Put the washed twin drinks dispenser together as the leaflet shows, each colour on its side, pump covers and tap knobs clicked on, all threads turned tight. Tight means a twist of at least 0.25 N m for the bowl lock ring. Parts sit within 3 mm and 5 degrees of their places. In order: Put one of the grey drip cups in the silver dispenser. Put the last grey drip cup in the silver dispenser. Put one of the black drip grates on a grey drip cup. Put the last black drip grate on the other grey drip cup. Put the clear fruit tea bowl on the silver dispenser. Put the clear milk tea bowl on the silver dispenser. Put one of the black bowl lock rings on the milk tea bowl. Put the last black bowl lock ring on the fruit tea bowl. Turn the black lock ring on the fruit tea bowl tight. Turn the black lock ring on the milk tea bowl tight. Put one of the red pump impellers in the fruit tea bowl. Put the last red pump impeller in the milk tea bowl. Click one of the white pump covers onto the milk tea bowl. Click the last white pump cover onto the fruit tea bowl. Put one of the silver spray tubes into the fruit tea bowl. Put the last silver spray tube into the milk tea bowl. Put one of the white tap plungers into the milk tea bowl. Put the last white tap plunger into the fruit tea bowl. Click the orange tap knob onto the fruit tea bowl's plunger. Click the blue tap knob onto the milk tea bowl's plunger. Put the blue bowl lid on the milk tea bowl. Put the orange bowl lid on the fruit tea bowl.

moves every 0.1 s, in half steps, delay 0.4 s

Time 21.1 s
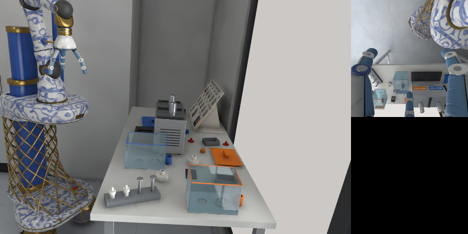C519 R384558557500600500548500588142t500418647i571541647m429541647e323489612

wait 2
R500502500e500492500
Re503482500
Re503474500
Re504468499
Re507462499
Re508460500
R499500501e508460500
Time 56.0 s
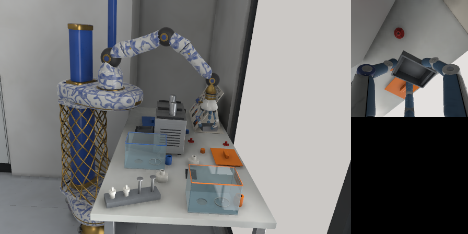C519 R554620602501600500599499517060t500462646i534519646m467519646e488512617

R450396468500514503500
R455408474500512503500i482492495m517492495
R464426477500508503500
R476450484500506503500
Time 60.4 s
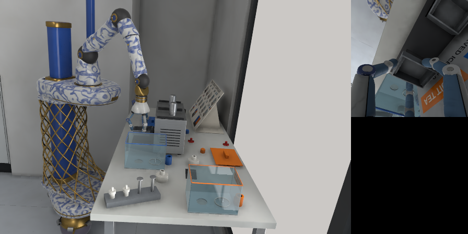C519 R467635584500600500600500502060t500463646i533520646m467520646e435502609

hold
hold
hold
hold
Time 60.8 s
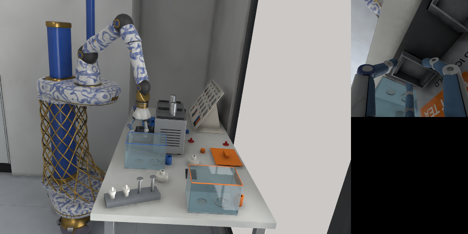C519 R469640584500600499600500502060t500463646i533520646m467520646e437506607

R500504500496500499500
R501508499493500496500
R501510499493500496500
R501510499492500497500
R500510500492500497500
R499510501494500497500
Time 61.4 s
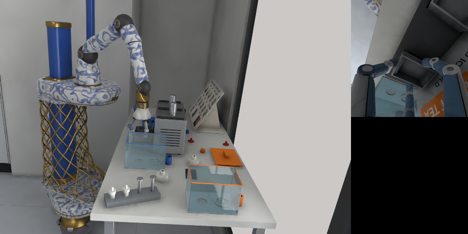C519 R469640583501600498600499502060t500463646i533520646m467520646e438506608

R499508501
R499506501499500499500
R499504501
R496502504
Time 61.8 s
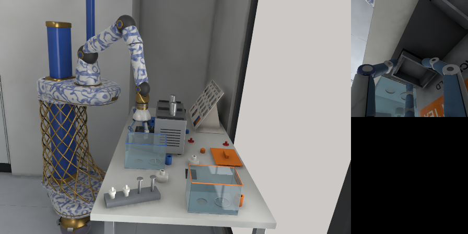C519 R469643583504600492600496502060t500463646i533520646m467520646e440507610

R496502504501500501500i481493495m519493495
R497502503
R500504500503500503500
R500504500506500506500
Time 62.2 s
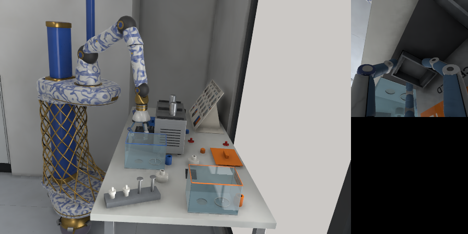C519 R469644583505599491600495502060t500463646i533520646m467520646e441508610

R501504499508500506500
R501504499510500504500
R501504499508500503500
R501502499506500500500
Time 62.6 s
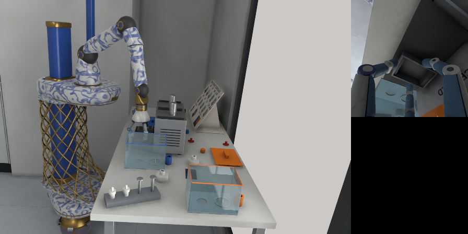C519 R469645584503600493600497502060t500464646i533520646m467520646e441509609

R501500499503500500500
R501500499
hold
hold
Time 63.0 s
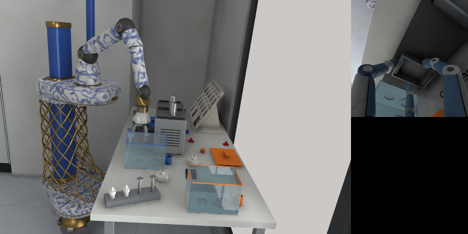C519 R469646583500600499600500502060t500464646i533521646m466520646e439511606

Rt500507498i486493496m515495496
Rt500502499i495498499m505498499
Rt500499500i500501500m499500500
Rt500499500i501501500m499501500
Rt500498500i501501500m499501500
